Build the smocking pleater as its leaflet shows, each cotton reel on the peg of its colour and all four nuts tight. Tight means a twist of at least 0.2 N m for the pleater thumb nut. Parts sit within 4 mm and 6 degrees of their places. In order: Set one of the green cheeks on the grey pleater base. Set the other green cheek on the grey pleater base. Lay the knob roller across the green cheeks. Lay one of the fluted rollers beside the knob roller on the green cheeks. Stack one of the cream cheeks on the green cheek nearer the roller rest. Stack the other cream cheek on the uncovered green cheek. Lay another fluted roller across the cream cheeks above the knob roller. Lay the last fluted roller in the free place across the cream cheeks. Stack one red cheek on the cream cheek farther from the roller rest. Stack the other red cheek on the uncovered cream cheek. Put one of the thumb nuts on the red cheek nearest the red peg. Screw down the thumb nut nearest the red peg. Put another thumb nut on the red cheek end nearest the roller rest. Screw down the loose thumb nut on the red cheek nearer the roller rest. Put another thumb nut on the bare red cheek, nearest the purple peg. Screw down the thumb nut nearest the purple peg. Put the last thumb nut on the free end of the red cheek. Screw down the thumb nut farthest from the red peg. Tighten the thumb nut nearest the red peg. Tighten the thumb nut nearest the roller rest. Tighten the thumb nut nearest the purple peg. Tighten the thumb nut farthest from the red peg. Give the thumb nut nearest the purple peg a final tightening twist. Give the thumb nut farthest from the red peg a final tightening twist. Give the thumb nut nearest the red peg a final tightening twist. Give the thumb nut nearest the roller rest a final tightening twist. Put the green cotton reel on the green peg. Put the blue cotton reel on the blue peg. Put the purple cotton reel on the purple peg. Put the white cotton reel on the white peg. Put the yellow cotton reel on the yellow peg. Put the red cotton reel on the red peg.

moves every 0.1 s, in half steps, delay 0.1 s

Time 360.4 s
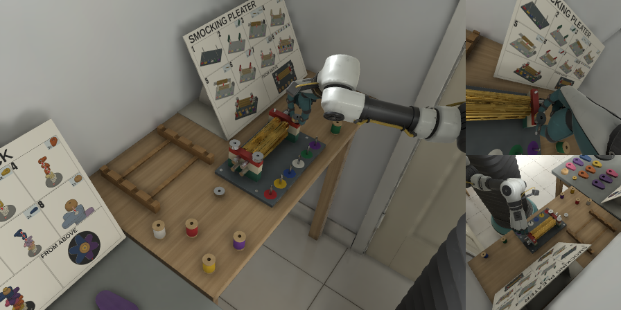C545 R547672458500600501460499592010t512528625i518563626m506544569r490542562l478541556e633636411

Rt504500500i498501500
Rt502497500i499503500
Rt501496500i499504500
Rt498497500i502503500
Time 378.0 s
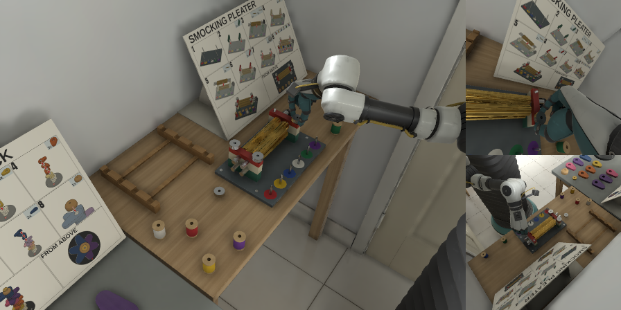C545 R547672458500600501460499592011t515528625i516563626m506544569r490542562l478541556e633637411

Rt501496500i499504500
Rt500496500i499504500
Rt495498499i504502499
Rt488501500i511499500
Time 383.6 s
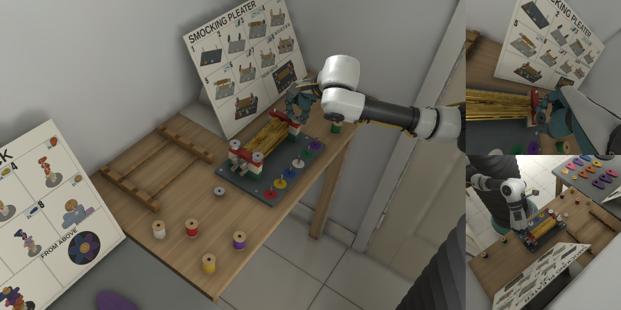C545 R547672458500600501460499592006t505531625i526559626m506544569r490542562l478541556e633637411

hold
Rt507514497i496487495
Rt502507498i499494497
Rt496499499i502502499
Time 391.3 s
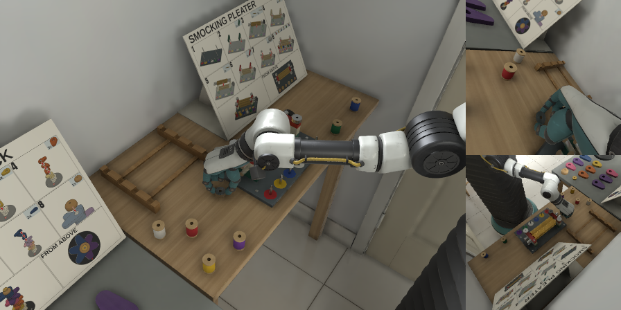C545 R498692410500600500401500511011t514528624i515563625m507543567r490540559l479540553e597626386

R501468499
R503442503500498500500m500500497
R508416511500496500500
R515400524500494500500m500501498r499501499l500501499
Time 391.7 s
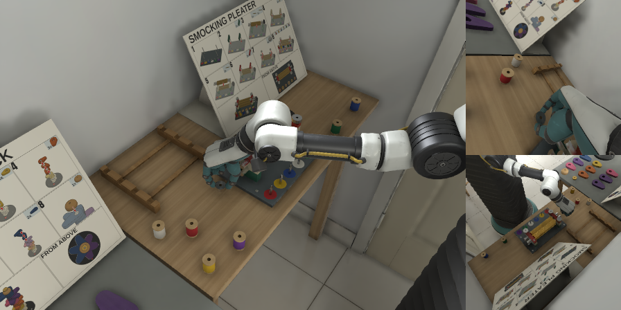C545 R498684410500600500401500510011t514528624i515563625m507544564r490541557l479541552e598627386

R525398540500490500500
R535410558500484500500
R544428577500480500500m500501500r500502499
R550450588500478500500
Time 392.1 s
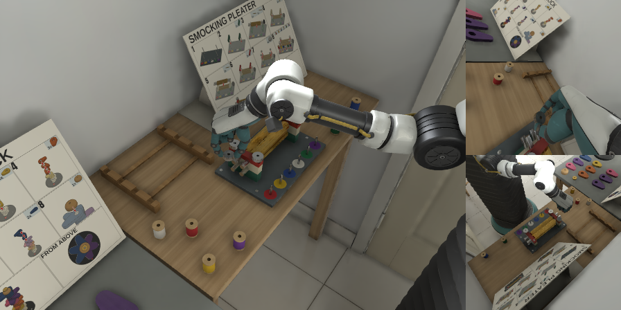C545 R503666420499600500400499502011t514528624i515563625m507545563r490542556l478542551e602629393

R556468594499476499500
R557484595499474499500
R557492598500474500500
R557500598500476500500
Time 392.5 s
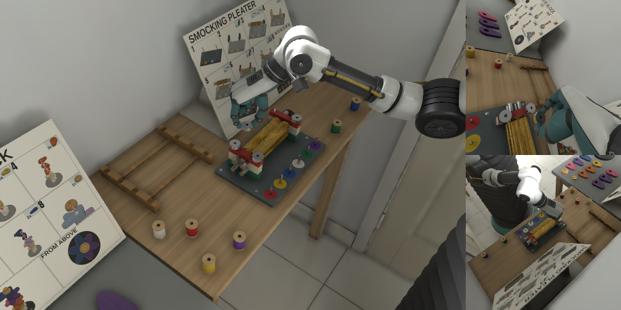C545 R514661439500600500401500485012t514528624i515563625m507545563r490543556l478542551e609627413

R557504598500476500500
R556506597500476500500
R553508591500476500500
R544508577500480500500
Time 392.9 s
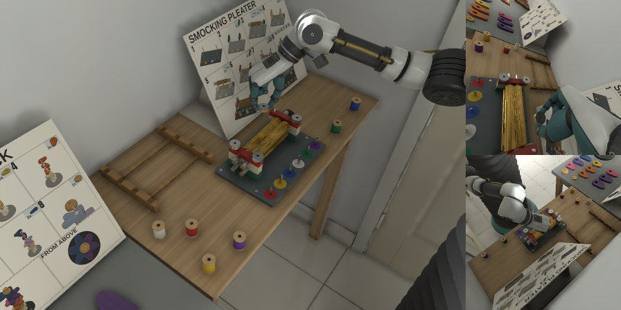C545 R525663459500600500405500469012t514528624i515563625m507545563r490543556l478542551e617620430

R535510558500486500500
R522510534500490500500
R513510516
R506508503
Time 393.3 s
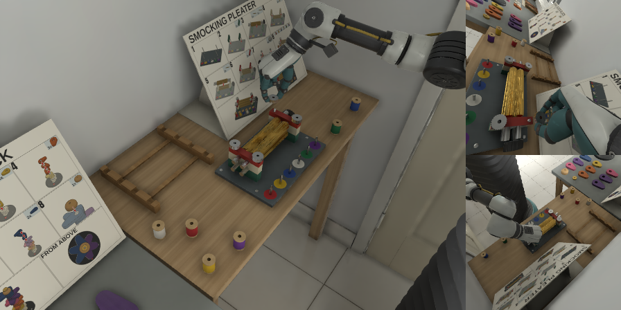C545 R531666469500600500408500460012t514528624i515563625m507545563r490543556l478542551e618614437

R503502500
hold
hold
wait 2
Rt503516495
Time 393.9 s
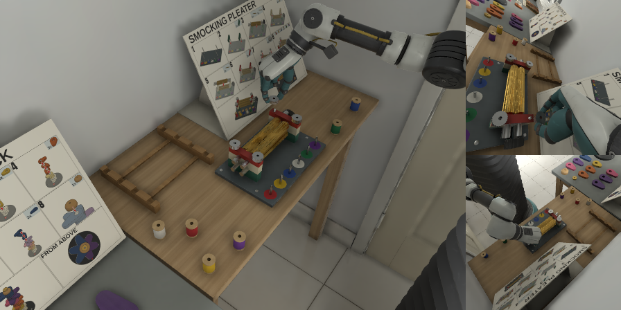C545 R531667470500600500408500460012t514528624i515563625m507545563r490543556l478542551e618613437

hold
hold
hold
hold
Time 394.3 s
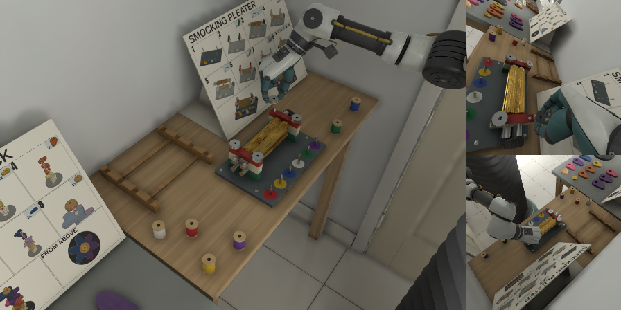C545 R531667470500600500408500460012t516528624i515563625m507545563r490543556l478542551e618613437

R503498494
R506502492
R507504487
R507502487
R507502487
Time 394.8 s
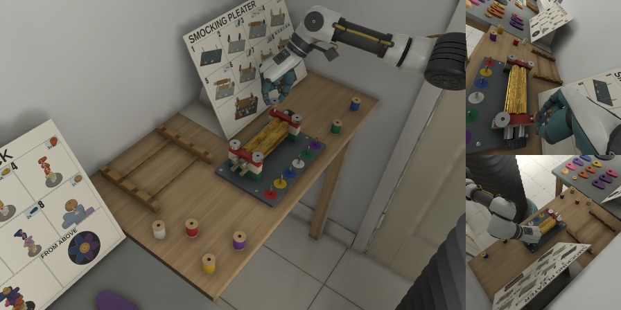C545 R532668469500600500408500460012t516528624i515563625m507545563r490543556l478542551e619614436

R507504490
R504506493
R501506496
R500508497
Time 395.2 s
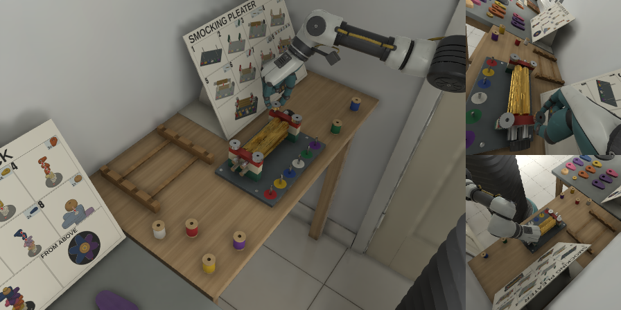C545 R533670467500600500408500460012t516528624i515563625m507545563r490543556l478542551e620615436

R503508497
R503504497
hold
hold
Rt500508498i501493498m500500501r500500501l500500501
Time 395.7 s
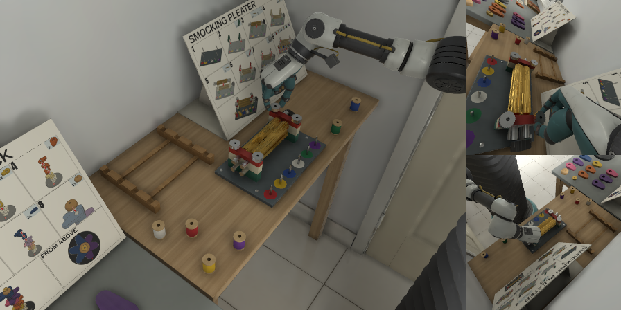C545 R533671468500600500408500460012t515527624i515563625m507545563r490543556l478542551e620616435

Rt500496500i500504500m500500502r500499502l500499502
Rt499495500i502505500m500500503r500499502
Rt494497500i507503500r500499502l501499502
Rt488502500i512498500m500500502r500500502
Rt485507500i513494500m500500502l501500502
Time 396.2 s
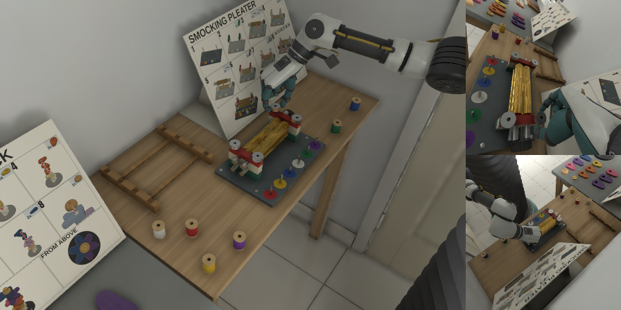C545 R533671467500600500408500460018t511523624i520567625m507545566r490542558l478540553e620616435

Rt490508500i509492500r500500501
Rt499510500i502491499m500500502r500500501
Rt508513499i495487497
Rt511514498i492485495r500500501l500500501
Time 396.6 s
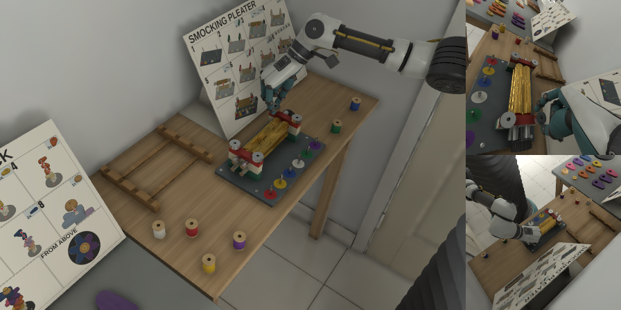C545 R533671467500600500408500460004t501533624i530558625m507545568r490542560l479540555e620616435

Rt512509499i493489496
Rt512508499
Rt513509498i493489495
Rt513510497m500500501
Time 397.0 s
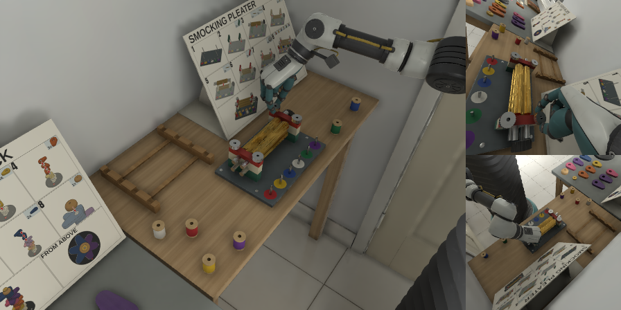C545 R533671467500600500408500460005t504532624i528558625m507545568r490542561l478540555e620616435

Rt513512496i493488494
Rt512513495
Rt512514495i495486494r500500501
Rt510516495i496486495
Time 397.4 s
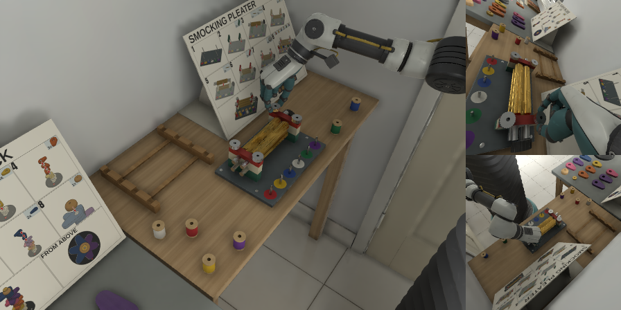C545 R533671467500600500408500460010t510528624i521562625m507545569r490542561l478540555e620616435

Rt509516495
Rt503499500i497501500
Rt501496500i499504500
Rt499496500i500505500
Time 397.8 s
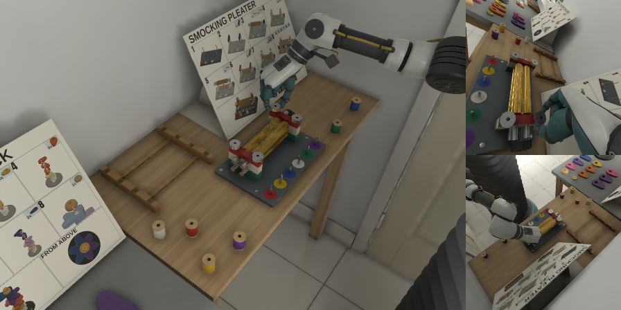C545 R533671467500600500408500460013t516526624i516564626m507545569r490542562l478540555e620616435

Rt495498500i504503500
Rt489501500i510499500
Rt486505500i514495500
Rt487507500i512493500
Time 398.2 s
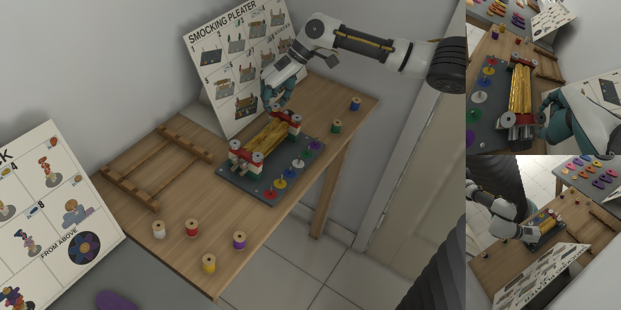C545 R533671467500600500408500460017t508524624i523567626m507545569r490542562l478540555e620616435

Rt495509499i504492499
Rt505512499i497488498
Rt511515498i492485496
Rt513509499i493488496
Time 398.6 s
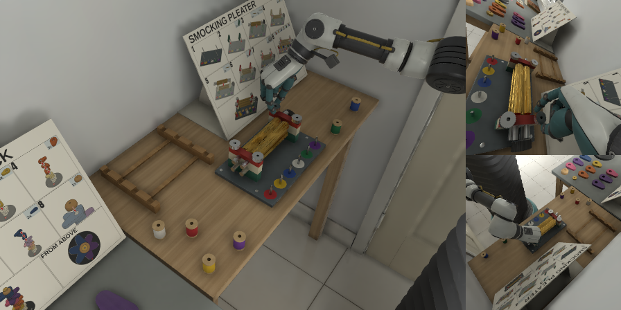C545 R533671467500600500408500460003t501534624i530558625m507545569r490542562l478540555e620616435

hold
Rt513509498i494489495
Ri493488495
Rt512511496
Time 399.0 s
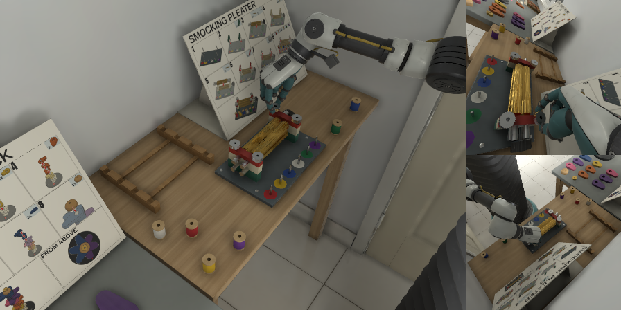C545 R532671467500600500408500460006t505531624i527559626m507545569r490542562l478540555e620616435

Rt513513496i494487494
Ri495487494
Rt512515495i495486494
R503496497
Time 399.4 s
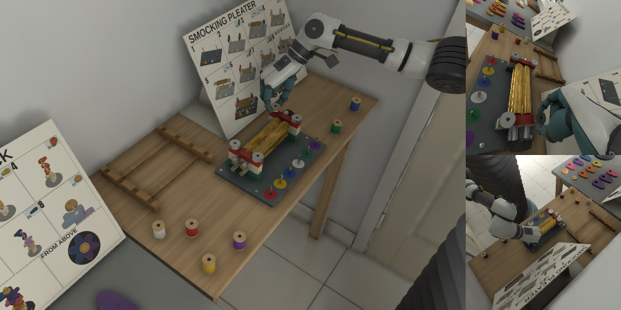C545 R533671467500600500408500460010t511528625i520562626m507545569r490542562l478540555e620616435

Rt504500499i497500500
Rt501497500i498503500
Rt500496500i499505500
Rt498497500i502503500
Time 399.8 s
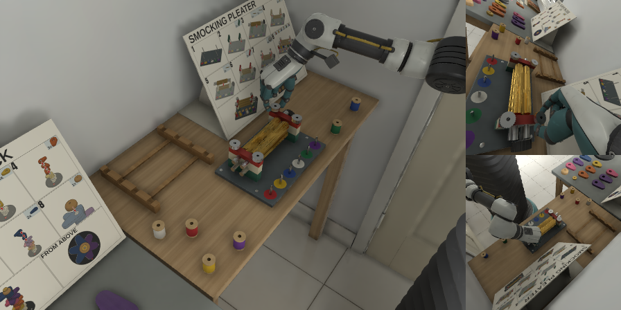C545 R533671467500600500408500460015t515525624i515565626m507545569r490542562l478540555e620616435

Rt492499500i508501500
Rt487503500i513496500
Rt486507500i514493500
Rt492508499i508492499
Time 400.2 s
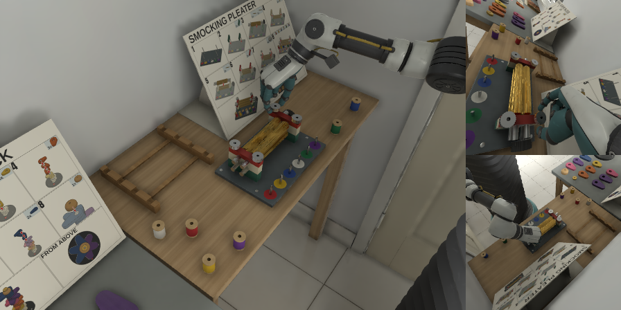C545 R533671467500600500408500460015t505525624i526565626m507545569r490542562l478540555e620616435

Rt501511499i500490498
Rt509514498i493486496
Rt511514498i491485495
Rt513509499i493489496
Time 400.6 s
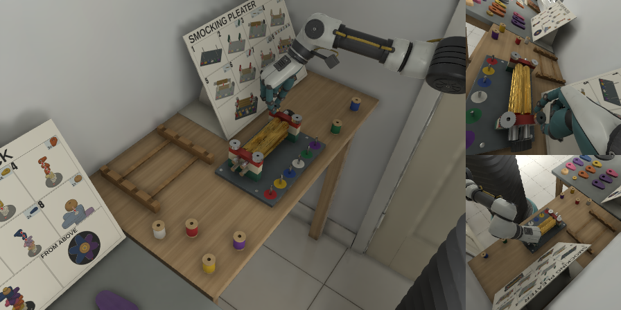C545 R533671467500600500408500460002t501534624i530557625m507545569r490542562l478540555e620616435

hold
Rt513510498i494489495
Rt512511497i493489495
Rt513512496
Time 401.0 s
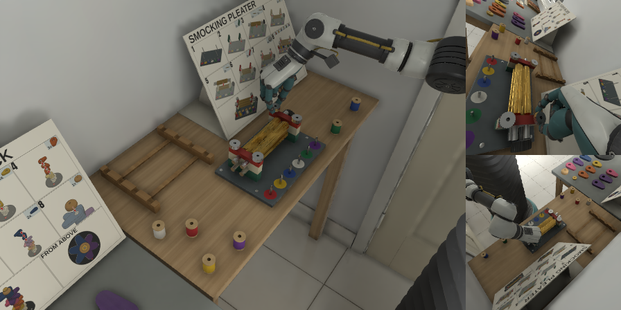C545 R533671467500600500408500460007t505531624i526560626m507545569r490542562l478540555e620616435

Rt512513495i494487494
Rt511515495i495486494
Rt510516495
Ri498485495
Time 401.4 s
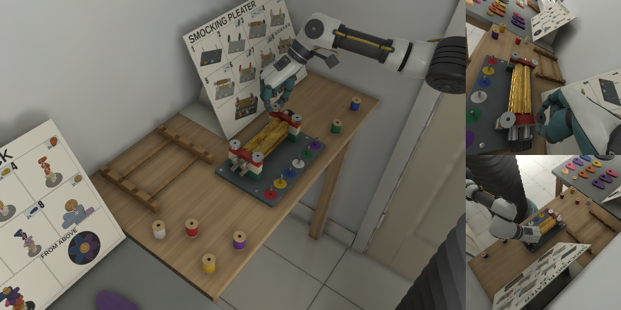C545 R533671467500600500408500460011t513528624i518563625m507545569r490542562l478540555e620616435

Rt502499500i498502500
Rt500496499i499505500
Rt499495500i501504500
Rt494498500i505502500
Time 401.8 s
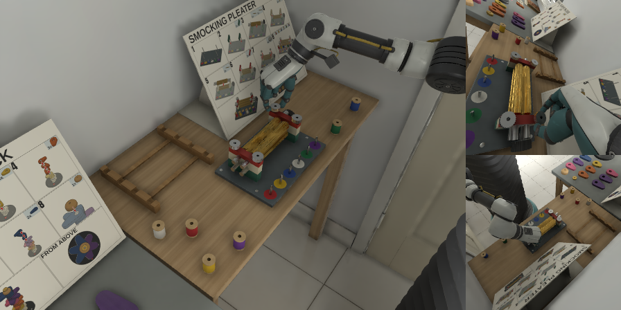C545 R533671467500600500408500460016t515525624i515566625m507545569r490542562l478540555e620616435

Rt488502500i511498500
Rt485506500i514494500
Rt489508500i511492500
Rt497509500i503491499
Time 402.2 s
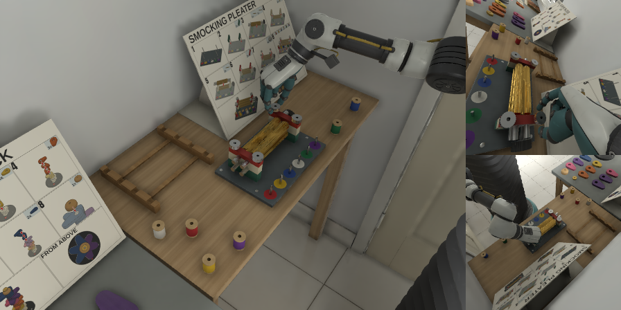C545 R533671467500600500408500460013t502527624i529564626m507545569r490542562l478540555e620616435

Rt506513499i495488497
Rt511515498i492486496
Rt513509499i493488496
Ri494489496
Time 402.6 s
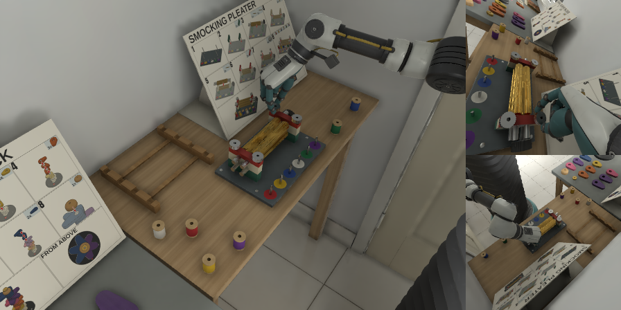C545 R533671467500600500408500460002t501534624i529558625m507545569r490542562l478540555e620616435

Rt513509498i494489495
Rt512510497i493488495
Rt513512496i493488494
Ri494487494
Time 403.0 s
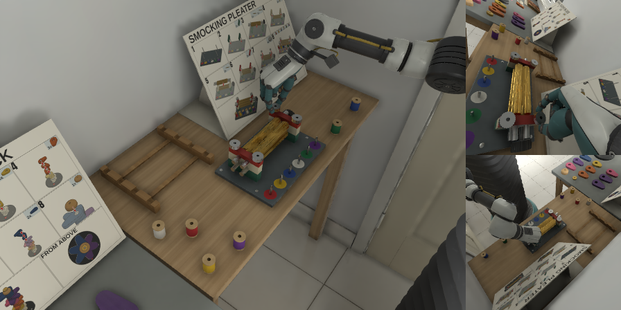C545 R532671467500600500408500460008t506530625i525560626m507545569r490542562l478540555e620616435

Rt512514495i495487494
Rt511515495i496486495
Ri497485495
Rt503500500i497501500
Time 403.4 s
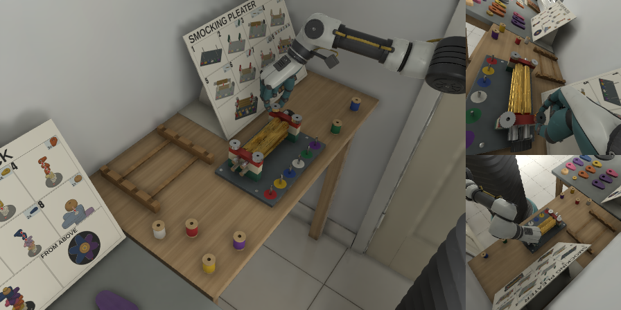C545 R533672468500600500408500460011t514528624i517563625m507545569r490542562l478540555e620616435

Rt501497500i499503500
Rt500496500i500504500
Rt496497499i503503499
Rt491500500i509500500
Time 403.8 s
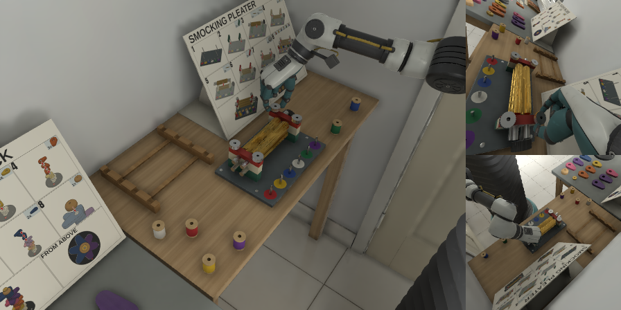C545 R533671467500600500408500460016t515524624i516567625m507545569r490542562l478540555e620616435

Rt486504500i513496500
Rt486507500i513493500
Rt493509499i506492499
Rt503511499i498489498
